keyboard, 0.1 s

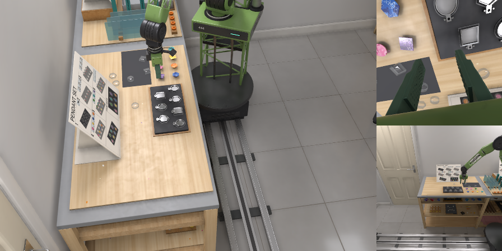R -178 1251 1430, 0 100 0, 16 0 -99, 50. Base. Camera 1359, -2 75 66, 100 3 0

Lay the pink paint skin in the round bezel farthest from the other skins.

B -24 -13 -0.1
